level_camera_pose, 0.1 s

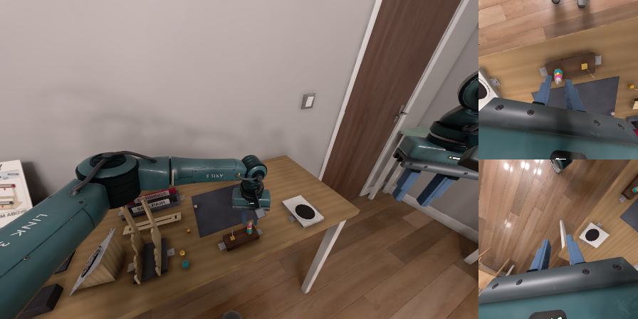R 360 238 245, 0 100 1, -92 -1 38, 31. L 36 451 353, 0 100 0, -100 0 6, 26. Base. Camera 538, 0 52 86, 100 0 0
R590560311500600501408499538031 L509613338500600500400500506026 B500500500

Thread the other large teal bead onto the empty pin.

R590560311500600501408499538032 L508607338
